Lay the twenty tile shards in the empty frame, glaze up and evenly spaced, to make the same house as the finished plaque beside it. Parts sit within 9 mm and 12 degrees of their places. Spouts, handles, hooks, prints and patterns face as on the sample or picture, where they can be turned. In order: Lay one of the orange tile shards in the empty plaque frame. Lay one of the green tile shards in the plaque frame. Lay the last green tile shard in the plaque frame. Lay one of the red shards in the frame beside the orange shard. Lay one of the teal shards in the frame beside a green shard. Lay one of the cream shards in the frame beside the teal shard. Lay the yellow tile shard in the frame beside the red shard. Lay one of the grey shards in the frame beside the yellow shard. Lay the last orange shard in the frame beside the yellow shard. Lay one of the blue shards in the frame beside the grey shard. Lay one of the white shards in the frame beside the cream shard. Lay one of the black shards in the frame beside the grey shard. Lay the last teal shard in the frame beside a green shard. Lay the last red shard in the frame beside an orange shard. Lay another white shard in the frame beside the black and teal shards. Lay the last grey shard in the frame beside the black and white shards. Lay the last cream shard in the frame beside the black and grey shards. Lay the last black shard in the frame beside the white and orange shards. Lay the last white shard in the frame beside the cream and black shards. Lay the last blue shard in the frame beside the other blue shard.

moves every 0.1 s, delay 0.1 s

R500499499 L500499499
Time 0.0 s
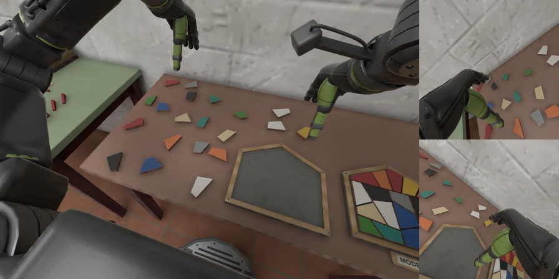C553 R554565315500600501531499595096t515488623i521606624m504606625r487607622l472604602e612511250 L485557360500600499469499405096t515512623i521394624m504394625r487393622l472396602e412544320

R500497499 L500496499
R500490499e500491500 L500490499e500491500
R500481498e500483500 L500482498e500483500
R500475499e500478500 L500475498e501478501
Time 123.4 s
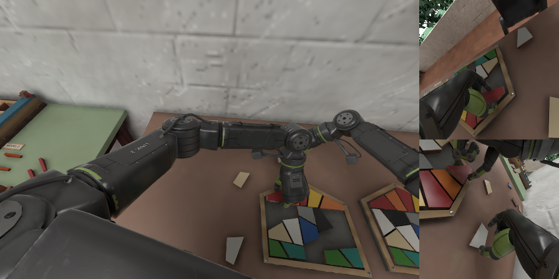C553 R576644341496597525401500486036t515512624i515583625m506543574r490540566l479539560e610580264 L557644297503599511486490599017t514475624i515431625m506455563r490457556l478458551e481586315

R499503500 L499505499
R499503499 L499502499
R499505499
R499508499
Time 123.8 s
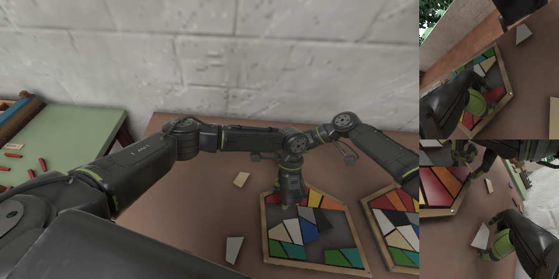C553 R576646341496597525401500486045t515505624i515588625m506543574r490540566l479539560e610581264 L557646297503599511486490599017t514475624i515431625m506455563r490457556l478458551e481587314

R499507499
R499504499 L499499500
hold
R498499499
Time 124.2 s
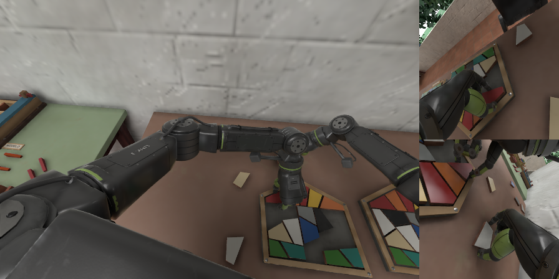C553 R576649341497597525401500486045t515505624i515588625m506543574r490540566l479539560e609583265 L557646297503599511486490599017t514475624i515432625m506455563r490457556l478458551e481587314

hold
hold
R499499499t500506500i500495500 Lt501490498i501511497
Lt500497499i500504499
Ri500495500 Lt500501500i500499500
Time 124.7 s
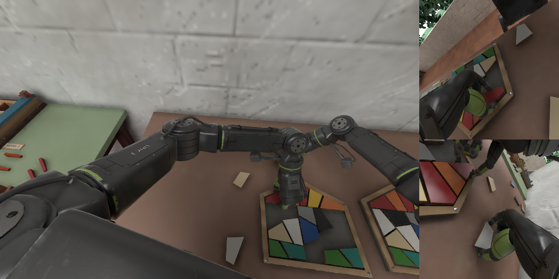C553 R576649341497597525401500486042t515508624i516586625m506543574r490540566l479539560e609583265 L557646297503599511486490599017t514475624i515432625m506455563r490457556l478458551e482587314

Rt500499500i500495500 Lt500503500i500497500
Rt500503500i500496500 L498499499t500503500i500496500
Rt500509500i500491500m500500498r500500498l500500498
Rt501516499i501487499m500500497r500500497l501500497 Lm500501503r500501502l500501501
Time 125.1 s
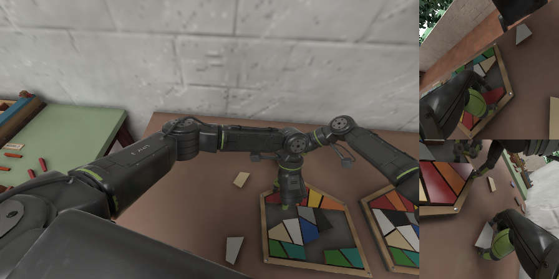C553 R576649341497597525401500486039t515509624i515583625m506543574r490540566l479539560e609583265 L557646297503599511486490599022t514479624i515428625m506455563r490457556l478458551e481587314

Rt501516499i501487499m500500497 Lt501501500m500501506r500503503l501503503
R499497499t501516498i501485498m500500497r500500497l501501497 L499498500r500501505l500502505
R499490499m500500497r500500497 L499493500m500500506r500501503
R499482499m500500497l500500498 L498488500m500500506r500500502l500500502e500492504
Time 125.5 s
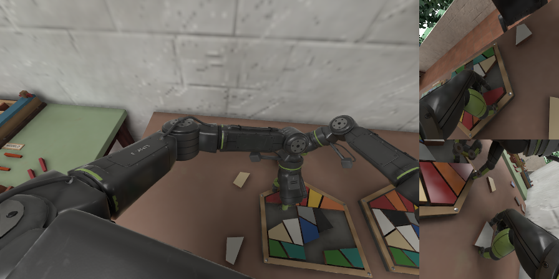C553 R576649341497597524401500486037t515511624i515582625m506544570r490540562l479540556e609583265 L557646297503599511486490599023t515480624i515427625m506456568r490459560l478461555e481587314

R500476495m500500497r500500497l500500498 L493484504500497500500m500500502r500499504l501500502
R501474489500501500500 L488483511500493500500m500500502r500499504
R503480482t500515499m500500497r500501497l500501498e516489484 L479487521499486500500m500500502
R504489475e517492479 L471493530499481500500r500500502l500500502
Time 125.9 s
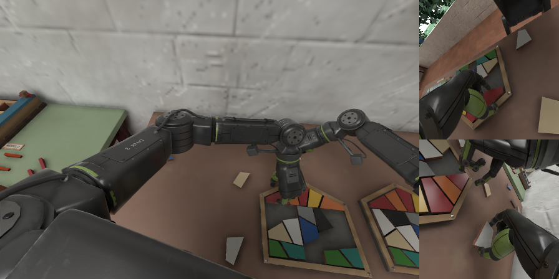C553 R576639338497597525401500487037t515511624i515582625m506544567r490540559l479540554e613579262 L553640301502599511479490597023t515480624i515427625m506457572r490458564l479461557e478584317

R505496470m500500497r500501498l500501498e517497475 L464497538498477500500r500501501
R506498467e517497471 L461498541498474500500l500500502
R507499465m500501498r499501498 L460499542498473499500r500501501
R507498465500500501500 L460499543499473499500r500501501
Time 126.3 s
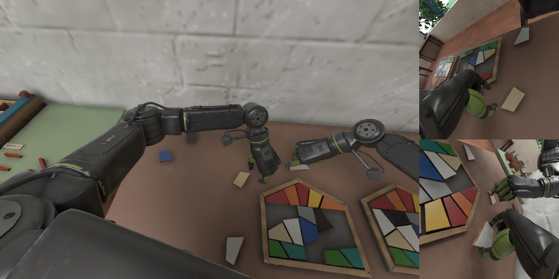C553 R580638325497597525401500487037t515510624i515582625m506544564r490541557l478541552e621576250 L538639318498600508446492584023t515480624i515427625m506457574r490459565l478461559e458584323

R507499465 L460499543499473500500
R507499465 L460499543499473499500e458495498
R507499466 L459500543499473499500
R507498466 L459499543499473499500
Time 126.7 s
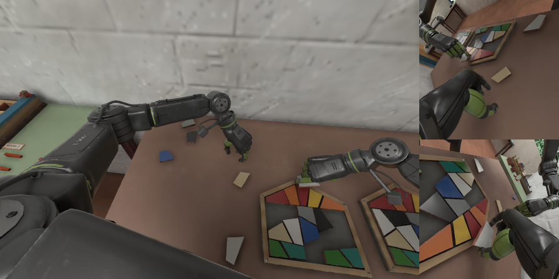C553 R583638310496597525401500487037t515510624i515582625m506545563r490542556l478541551e627574236 L521639337497600505417494555023t515480624i515427625m506457574r490460566l478461559e437584323

R506499466 L460499543499473499500
R507499466 L460499543499473499500
R507499466 L460499542499474498500
R507498465 L460499542500474498500e478495493
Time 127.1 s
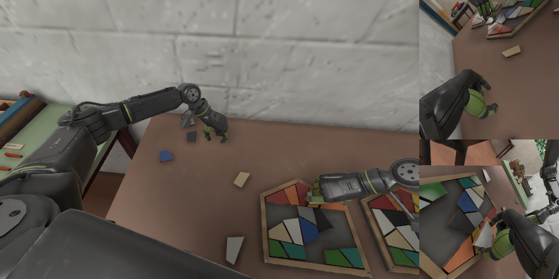C553 R587638296496597525401500487037t515510624i515582625m506545563r490542556l478541551e630571223 L504639356497600501402496517023t515480624i515427625m506457574r490460566l478461559e423582320

R507499465 L460500542500473499500e482493495
R507499466500501500500 L459499543500473499500e486494496
R507500467 L461501542500474498500e490497496
R507503467 L463503539500475498500e494499497
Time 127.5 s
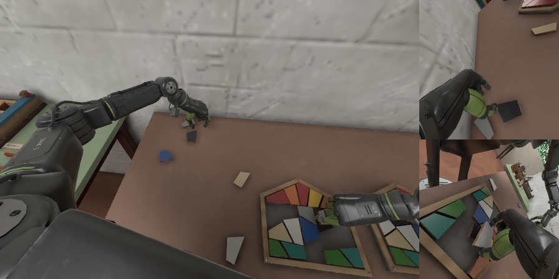C553 R590638281497597526401500488037t515510624i515582625m506545563r490542556l478541551e632565209 L487639375499600500403499477023t515480624i515427625m506457574r490460566l478461559e414579317

R506505472 L469508531500480499500e498501498
R504506479 L478510523501486499500
R502506487499500500500 L488509513501492500500
R501504494 L495505505501496500500
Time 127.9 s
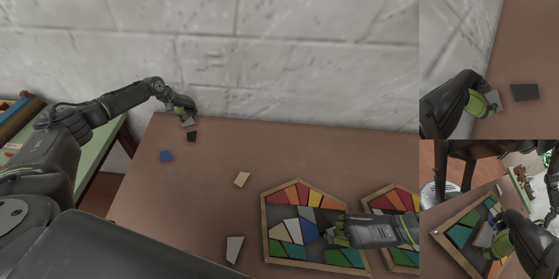C553 R593641270497597525401500488037t515510624i515582625m506545563r490542556l478541551e631559200 L475643388501600499412500452023t515480624i515427625m506457574r490460566l478461559e413580316

L498502501
hold
R499499499
hold
L500499499
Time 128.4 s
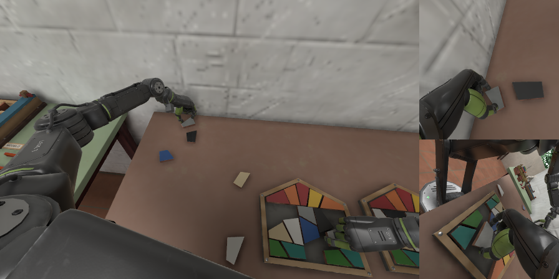C553 R593642270497597525401500488037t515510624i515582625m506545563r490542556l478541551e631559200 L475644389501600500413501450023t515480624i515427625m506457574r490460566l478461559e413581316

R500498499
hold
L500499499
hold
L500499499
L500499499
hold
R499501499500500499500 Lt500512500i500488500
R499504500498500498500 L499500499t500515500i500485500
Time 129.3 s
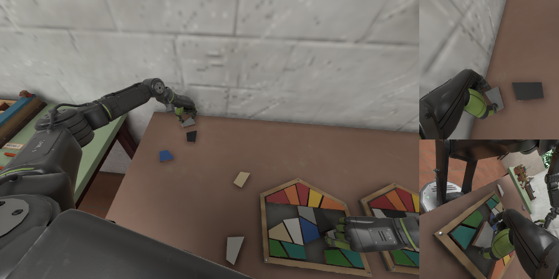C553 R593642269497597525401500488037t515510624i515582625m506545563r490542556l478541551e631559200 L475644389501600500413501450024t515480624i515426625m506457574r490460566l478461559e413581316

R499506500497501498500 L499501499
R499507500 L499502499t500507500
R499506499 L500502499
R499504499 L500501499
